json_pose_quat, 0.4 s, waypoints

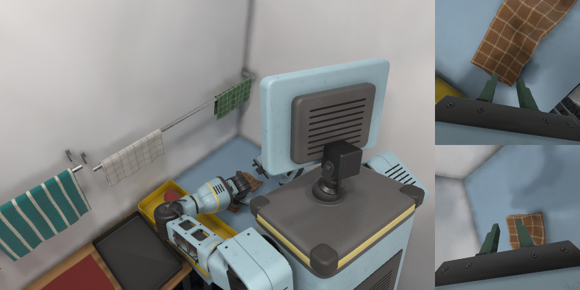R 512 -185 93, 59 -9 -80, -80 -24 -56, 34. L 420 4 53, 23 -12 -97, -74 -67 -9, 39. Base. Camera -122 456 1099, 60 -39 -70, -52 -85 2
{"right": {"position": [0.512, -0.185, 0.093], "rotation": [0.156, -0.739, 0.596, -0.273], "gripper": 0.034}, "left": {"position": [0.420, 0.004, 0.053], "rotation": [0.008, 0.904, -0.409, 0.129], "gripper": 0.039}, "base": [0.000, 0.000, 0.000]}

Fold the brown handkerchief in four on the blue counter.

{"right": {"position": [0.476, -0.182, 0.051], "rotation": [0.058, -0.771, 0.600, -0.205]}, "left": {"position": [0.411, -0.001, 0.049], "rotation": [0.009, 0.840, -0.524, 0.143], "gripper": 0.036}, "base": [0.000, 0.000, -0.001]}
